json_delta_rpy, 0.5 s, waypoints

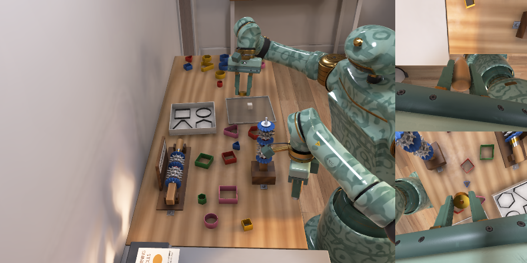R 463 -243 249, 15 27 -95, 90 -45 1, 29. L 456 198 203, 0 -1 -100, -49 -87 1, 27. Base. Camera 818 816 937, -13 -78 -61, -97 22 -6

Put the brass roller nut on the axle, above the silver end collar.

{"right": {"position": {"x": -29.6, "y": 140.7, "z": 30.0}, "rotation": {"roll": 6.1, "pitch": -2.8, "yaw": -5.3}, "grip": 0.00}, "left": {"position": {"x": 0.1, "y": 0.0, "z": 0.1}, "rotation": {"roll": -0.1, "pitch": 0.0, "yaw": 0.0}, "grip": 0.00}, "base": {"forward": 0.1, "left": 0.0, "turn_left": 0.0}}
